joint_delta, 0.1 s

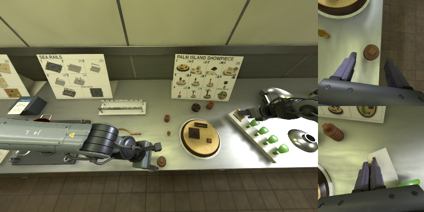R joints 114 78 -121 95 -55 3 -86, 542 -501 89, 45 12 -89, 24 -97 -1, 7. L joints 106 37 -110 136 -45 0 -88, 305 12 96, -5 -49 -87, -99 10 0, 64. Torso joints 552. Base. Camera 231 -2 634, 56 -1 -83, -2 -100 0

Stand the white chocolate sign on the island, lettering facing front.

R501502516555481433627499
